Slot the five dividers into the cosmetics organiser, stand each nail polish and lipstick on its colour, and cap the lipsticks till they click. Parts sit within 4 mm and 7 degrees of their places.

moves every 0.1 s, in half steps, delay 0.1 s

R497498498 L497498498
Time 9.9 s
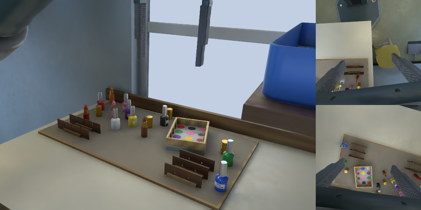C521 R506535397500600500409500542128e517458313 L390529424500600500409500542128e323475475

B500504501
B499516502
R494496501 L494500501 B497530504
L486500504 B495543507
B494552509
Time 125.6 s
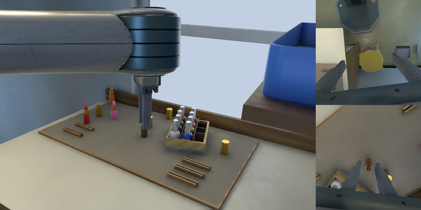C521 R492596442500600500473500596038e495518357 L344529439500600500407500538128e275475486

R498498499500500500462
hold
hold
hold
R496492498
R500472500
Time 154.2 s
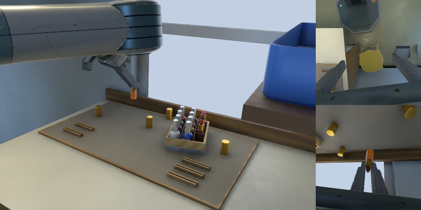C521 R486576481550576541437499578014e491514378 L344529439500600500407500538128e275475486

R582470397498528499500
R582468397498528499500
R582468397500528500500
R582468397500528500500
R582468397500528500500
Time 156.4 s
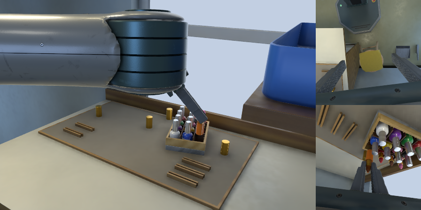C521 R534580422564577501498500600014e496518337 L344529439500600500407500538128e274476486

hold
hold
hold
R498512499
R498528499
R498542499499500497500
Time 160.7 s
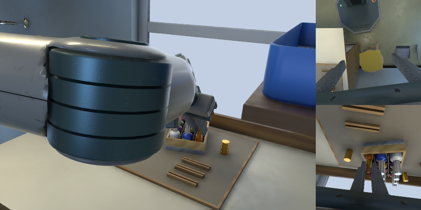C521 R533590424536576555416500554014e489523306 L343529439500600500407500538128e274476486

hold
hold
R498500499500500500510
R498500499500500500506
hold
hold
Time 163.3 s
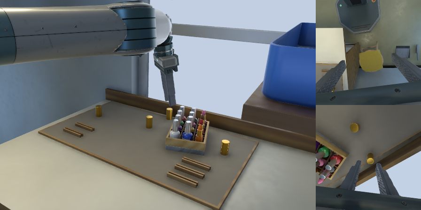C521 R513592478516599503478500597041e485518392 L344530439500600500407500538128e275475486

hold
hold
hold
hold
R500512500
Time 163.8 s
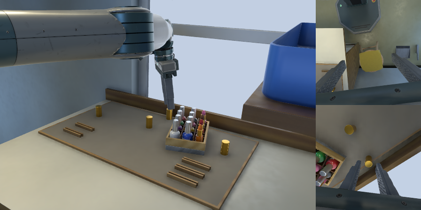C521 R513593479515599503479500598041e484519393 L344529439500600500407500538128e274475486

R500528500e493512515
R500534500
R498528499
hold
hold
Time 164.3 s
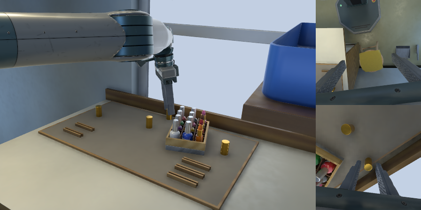C521 R513599479515599503479500598041e484521394 L344529439500600500407500538128e275475486

R497498497
R497498497500500500460
R498498499500500500460
R498496499500500500470
hold
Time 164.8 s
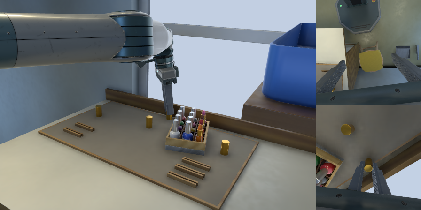C521 R513600479515599503479500598021e484521394 L344529439500600500407500538128e275475486

R496492498
R497474497
R499450493
R505422480
R511404461
R520400437
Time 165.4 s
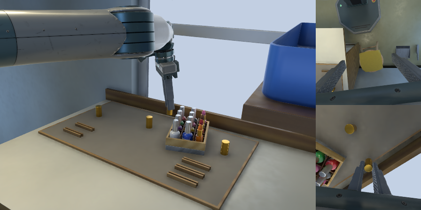C521 R514591477515599504479500598021e486516390 L344530439500600500407500538128e275475486

R525410415
R532426400
R534440390
R536454387
R538462383
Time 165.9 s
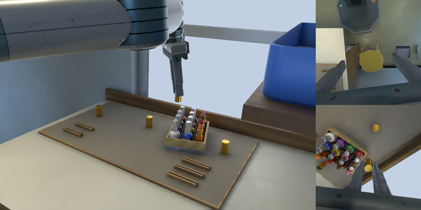C521 R521574458515599504479499598021e493510369 L344529439500600500407500538128e274475486

R538472381
R539480379e513500398
R537496379
R536512387
R525532415
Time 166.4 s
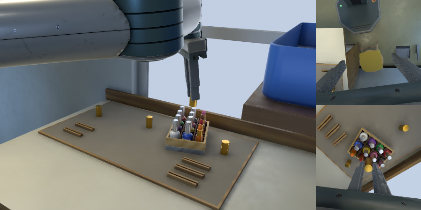C521 R530570429515599504479499598021e496511345 L344529439500600500407500538128e274475486

R515542448
R504534477
hold
hold
hold
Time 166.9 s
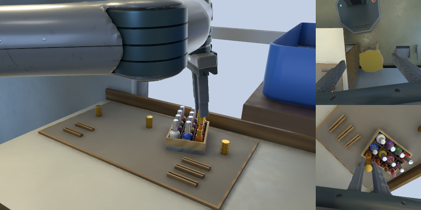C521 R533577423515599503479500598021e496514339 L344530439500600500407500538128e274476486

hold
hold
R496508498
R497522497499500497500
R497532497
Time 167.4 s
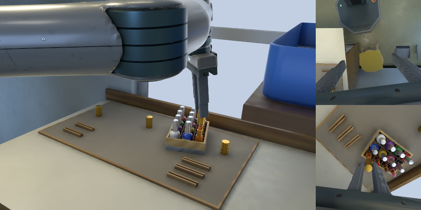C521 R532577423515599503479500598021e496514339 L344529439500600500407500538128e274475486

R497534497
R496532498500500500500
R496530498
R496526498
R498520499
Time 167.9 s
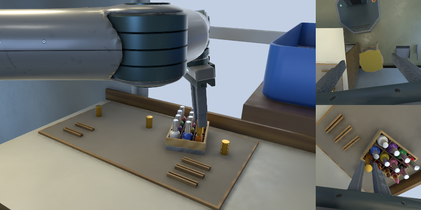C521 R532585422516599503479501598021e496517339 L344529439500600500407500538128e274475486

R498516499
R499518497
R499518497
R499516497
R499506497
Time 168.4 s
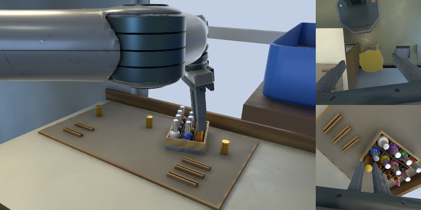C521 R532587423517599503479500598021e496517339 L343529439500600500407500538128e275476486

R499496497
R499486497
R497478497
R496476498
hold
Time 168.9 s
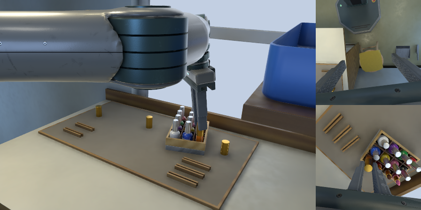C521 R532585422516599503479500598021e496517339 L344529439500600500407500538128e274476486

hold
hold
hold
hold
hold
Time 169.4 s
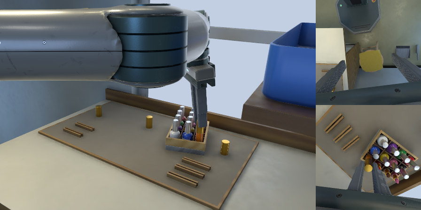C521 R532584422516599503479501598021e496516339 L344529439500600500407500538128e274475486

R496504498
R498510499
R498514499
R498512499
hold
R496500498500500500510
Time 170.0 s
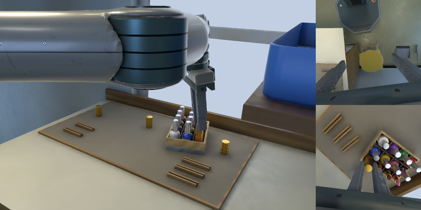C521 R532587422516599503479501598021e496517339 L344529439500600500407500538128e274475486

R498500499500500500505
R498494499
R498474499
R498452499502502501516
R505440498501510503500e499478508
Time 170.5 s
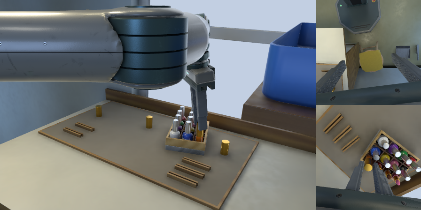C521 R532583423516599503479500598037e496516339 L344529439500600500407500538128e274475486

R513442495499520506500
R527468494500530509500
R538500493500538511500
R550530492501540513500
R558546489501542512500
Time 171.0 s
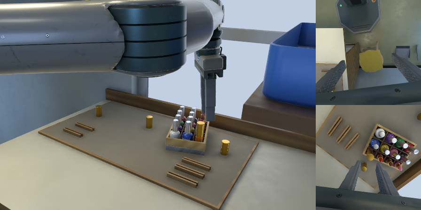C521 R539579421509600500501500600042e496514344 L344529439500600500407500538128e274475486

R555552490501540512500
R550554492500540509500
R538552493501532507500
R527548494502524505500
R515532496501514503500
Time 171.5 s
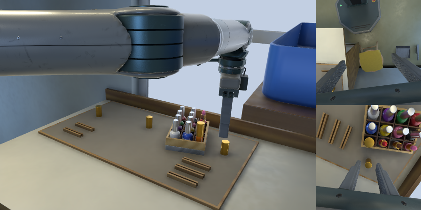C521 R550591420500600500528500596042e496518353 L344529439500600500407500538128e274475486

hold
hold
hold
R498512499
R500528500
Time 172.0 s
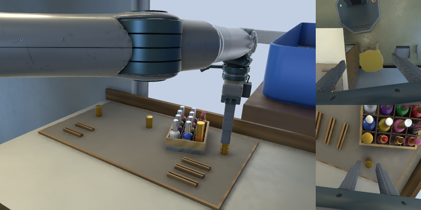C521 R551594420500600500531500595042e496519355 L343529439500600500407500538128e274475486

R498534499
R498528499
R496514498
hold
R496498498
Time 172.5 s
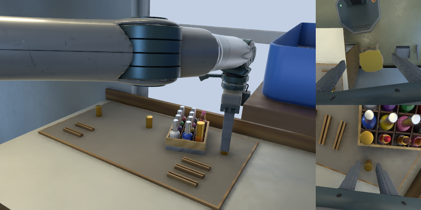C521 R551600420500600500531500595042e496522355 L344529439500600500407500538128e274475486

hold
R498498499501500498460
R498498499501500498460
R496496498500500500466
R496496498
R496494498
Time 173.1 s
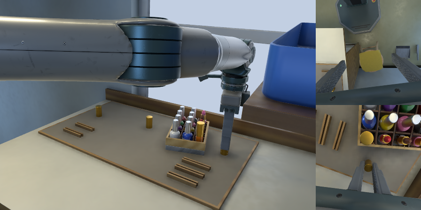C521 R551600420500600500531500595021e496522355 L344529439500600500407500538128e274475486

R496480500500506500500
R492460503500512500500
R482442510500522500500
R473432516501530498500
R467432520500538500500
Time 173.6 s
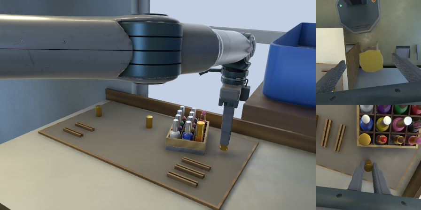C521 R549593421500600500539500592021e496519354 L344529439500600500407500538128e274475486

R463434523500540500500
R460436526500542500500e499474513
R456438529500542500500e497472512
R457442527500542500500
R460450526502542501500
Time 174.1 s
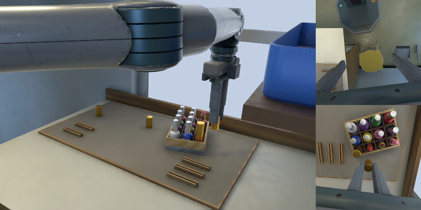C521 R541580427501600500565500576021e496513354 L344530439500600500407500538128e274475486

R463464523502542501500
R467478520500540500500
R476498515500532500500
R485514509499524502500
R492516503
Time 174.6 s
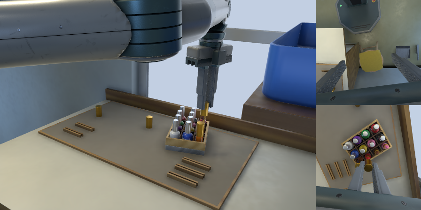C521 R535575431501600500584499554021e495512355 L344529439500600500407500538128e274475486

hold
hold
hold
R496496498501500498500
hold
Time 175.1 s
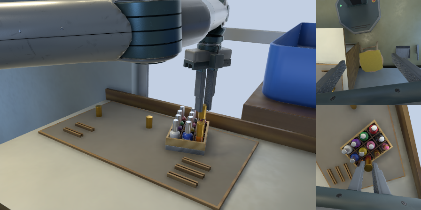C521 R534577432500600500586500550021e495512356 L344529439500600500407500538128e274475486

R496504498
R496516498501500498500
R496526498
R496532498
R496534498
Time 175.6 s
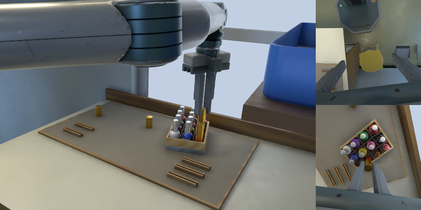C521 R534581432501600500586499550021e496514355 L344529439500600500407500538128e274475486

R496532498
R496528498
R497522501
R497518501
R496516498
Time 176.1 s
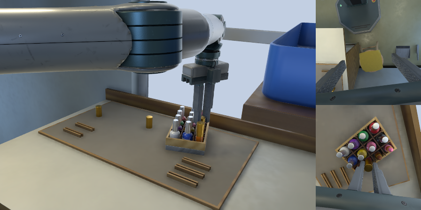C521 R534587432501600500586499550021e496516355 L343529439500600500407500538128e274475486

R496518498
hold
R498510499
R499500497
R499490497
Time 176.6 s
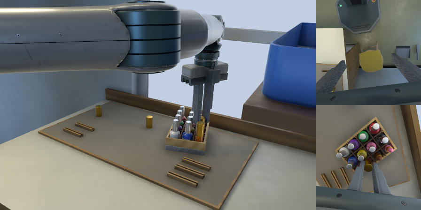C521 R534587432501600501586499550021e496516355 L343530439500600500407500538128e275476486

R499482497
R496476498
hold
hold
hold
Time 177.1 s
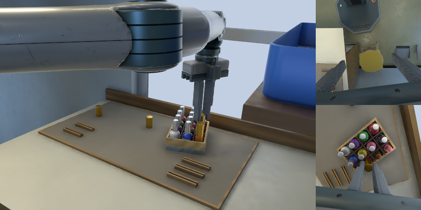C521 R534584432501600500586499550021e496515354 L343529439500600500407500538128e274475486

hold
R498504499502500501500
R498510499
R499514497
R498512499502500501500
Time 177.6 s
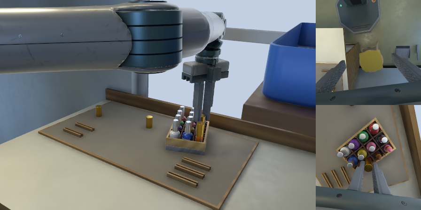C521 R534586432501600501586499550021e496516354 L344529439500600500407500538128e274475486

hold
R496500498500500500510
R496500498500500500505
hold
hold
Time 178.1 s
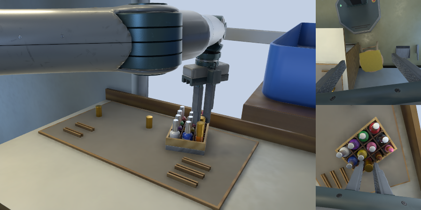C521 R534587432500600501586499550026e496517354 L344529439500600500407500538128e274475486

R498492499
R498472499
R496450500e499480508
R482430510e497472512
R464424521500500500516e496470518
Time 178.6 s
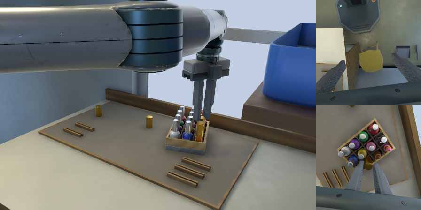C521 R533579433500600502586499550026e496514354 L344529439500600500407500538128e274475486

R437448542e496480529
R415482556e495486540
R402512566497500501500e493498545
R399528568
R399536568
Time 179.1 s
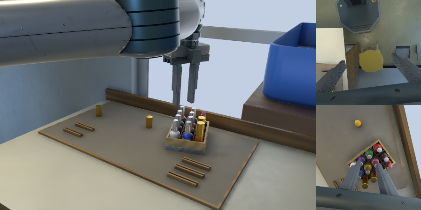C521 R517577444500600501586500550042e494511361 L344529439500600500407500538128e274476486

R400542567500500500500
R403550564
R412558559
R434560545500500500500
R456554529
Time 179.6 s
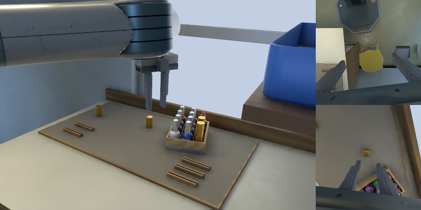C521 R497589458501600500586500550042e492515373 L344529439500600500407500538128e274475486

R477534512
R489514504
R496502500
hold
hold
R498512499
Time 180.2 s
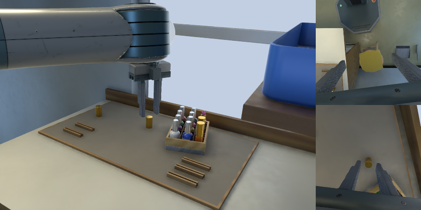C521 R495594459500600500586500550042e492517374 L344529439500600500407500538128e274475486

R497526501e497506512
R498534499
R498528499
hold
hold
